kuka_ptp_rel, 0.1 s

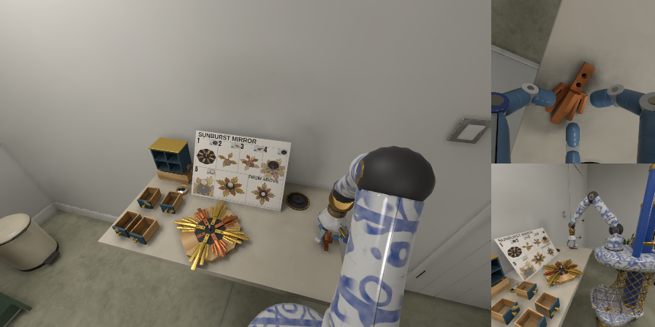R joints 15 32 -3 112 3 36 -94, 466 -130 14, 0 0 -100, 29 96 0, 45, tips 0 -31 133, 26 15 132, -27 15 132. Torso joints 501. Base. Camera 25 155 717, 78 4 -63, 5 -100 0

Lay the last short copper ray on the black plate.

PTP_REL {A1 0.12, A2 0.26, A3 0.12, A4 0.25, A5 -0.08, A6 -0.57, A7 -0.27}
GRIP(26.9)
SET_thumb({thumb_x 0.0, thumb_y 3.1, thumb_z -0.1})
SET_index({index_x -3.2, index_y -2.1, index_z 0.0})
SET_middle({middle_x 3.1, middle_y -1.1, middle_z 0.0})
